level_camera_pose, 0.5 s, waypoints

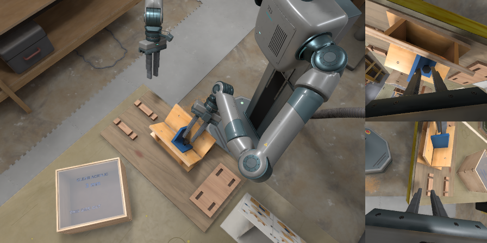R -123 1069 753, -6 87 -49, -64 -41 -64, 29. L 48 1140 469, -51 71 -49, 86 36 -36, 34. Base. Camera 1254, 1 90 43, 100 -2 0
R469767438494587451436459436029 L512785367449571451586536464034 B500500500

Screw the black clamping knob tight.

L512785367449570450531569566034
